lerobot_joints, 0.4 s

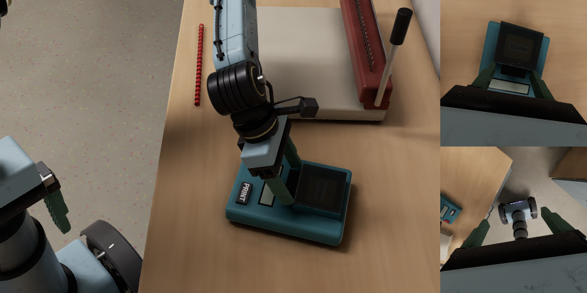R joints 107 17 -87 93 -73 98 -103, 417 -27 305, 0 0 -100, 0 -100 0, 110. L joints 43 72 -59 118 44 -77 80, 435 405 66, 41 24 -88, 52 -85 1, 73. Torso joints 325. Camera 755 -42 763, -49 44 -75, 68 74 -1
{"right_j1.pos": 106.8, "right_j2.pos": 17.4, "right_j3.pos": -86.6, "right_j4.pos": 92.6, "right_j5.pos": -73.5, "right_j6.pos": 97.5, "right_j7.pos": -103.2, "right_grip.pos": 100, "left_j1.pos": 43.1, "left_j2.pos": 71.7, "left_j3.pos": -59.2, "left_j4.pos": 117.6, "left_j5.pos": 43.8, "left_j6.pos": -76.7, "left_j7.pos": 79.6, "left_grip.pos": 66, "t1.pos": 324.6}

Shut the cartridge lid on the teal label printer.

{"right_j1.pos": 106.8, "right_j2.pos": 17.4, "right_j3.pos": -86.6, "right_j4.pos": 92.6, "right_j5.pos": -73.5, "right_j6.pos": 97.5, "right_j7.pos": -103.2, "right_grip.pos": 100, "left_j1.pos": 46.2, "left_j2.pos": 74.1, "left_j3.pos": -56.2, "left_j4.pos": 123.0, "left_j5.pos": 48.6, "left_j6.pos": -82.3, "left_j7.pos": 79.4, "left_grip.pos": 82, "t1.pos": 324.6}
